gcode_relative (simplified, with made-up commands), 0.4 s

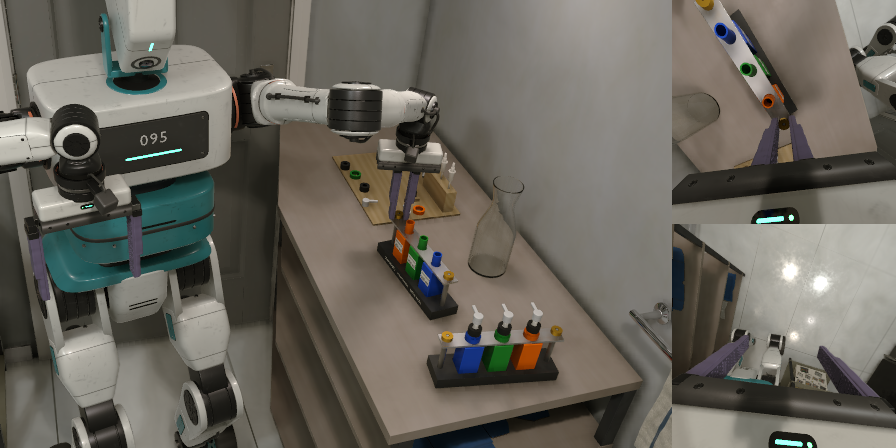R 332 -168 257, 0 0 -100, 0 -100 0, 128. L 193 522 108, 0 0 -100, -46 -89 0, 19. Base. Camera 1310 -381 1088, -67 45 -58, 49 87 10

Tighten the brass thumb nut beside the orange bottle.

T2 G91 G1 X0.0 Y0.0 Z0.0 A0.0 B0.0 C-2.6 S33.9
